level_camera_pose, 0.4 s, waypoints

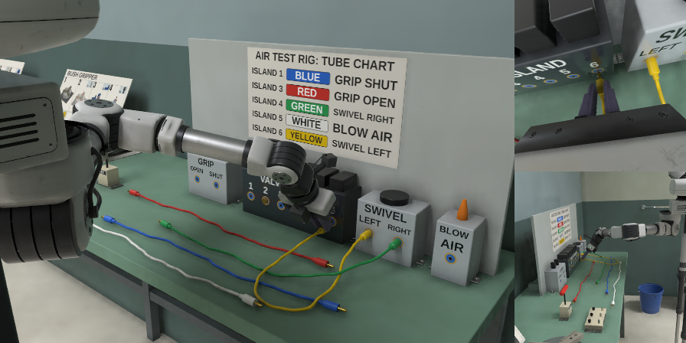R 139 463 994, 39 78 49, 77 2 -64, 14. Base. Camera 521, 0 33 95, 100 1 0
R535616499539578549577502436014 B500500500

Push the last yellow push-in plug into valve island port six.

R537616501540577549577501436000
